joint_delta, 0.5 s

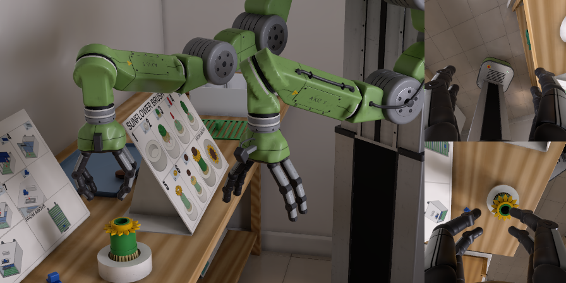R joints -9 24 44 37 132 132 -2, 617 -113 181, 0 0 -100, -79 61 0, 46, tips 18 -31 147, 18 31 146, -18 31 146, -18 -31 146. L joints -11 -38 82 69 119 149 -123, 413 133 181, 0 0 -100, 29 -96 0, 126, tips 18 74 147, 18 -74 147, -18 -74 147, -18 74 147. Torso joints 838. Base. Camera 1217 1069 757, -56 -76 -34, -80 60 -3

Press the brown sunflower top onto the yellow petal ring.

R540597471411525460272501t500500500i500500500m500500500r500500500 L500499500500500500500500 B500500500
